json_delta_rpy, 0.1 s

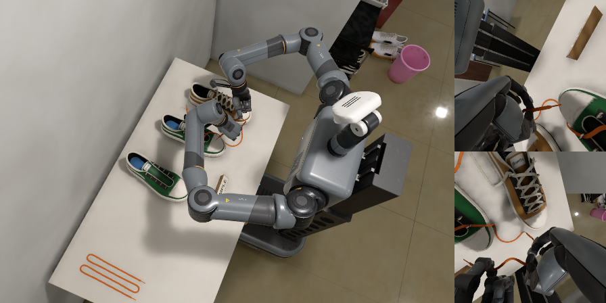R 371 -114 171, -48 71 -50, -11 -62 -78, 0, tips 17 39 108, 24 50 110, 6 45 64, -14 43 56. L 403 -54 140, 14 -40 -91, 97 -15 21, 0, tips 17 -39 107, 24 -50 108, 6 -45 64, -14 -43 56. Base. Camera 324 526 1452, 3 -35 -93, -92 -38 11

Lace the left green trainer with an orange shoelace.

{"right": {"position": {"x": 3.1, "y": 1.3, "z": -13.0}, "rotation": {"roll": -0.1, "pitch": 1.1, "yaw": 0.4}}, "left": {"position": {"x": 1.6, "y": 3.1, "z": -7.4}, "rotation": {"roll": 4.9, "pitch": -3.0, "yaw": -2.2}}}
